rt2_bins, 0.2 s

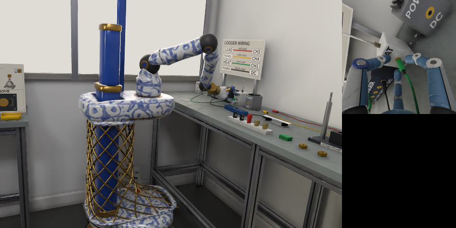R 628 -44 895, 94 3 -34, -34 0 -94, 35, tips 0 -29 144, 22 9 142, -22 9 142. Base. Camera -533 -1438 1190, 45 86 -23, 89 -44 7

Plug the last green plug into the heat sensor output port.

0 128 128 128 128 128 128 169 128 126 130 127 128 129 129 128 129 128 128 128
